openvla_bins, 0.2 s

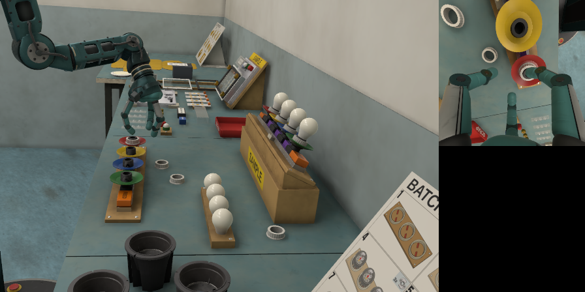R -221 -50 1301, -8 94 34, -77 -27 57, 58, tips 0 -37 152, 32 18 152, -32 19 152. Base. Camera 1318, 7 -94 -34

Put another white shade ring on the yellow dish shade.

152 136 121 133 66 105 100 128 128 128 128 128 128 128 128 128 128 128 128
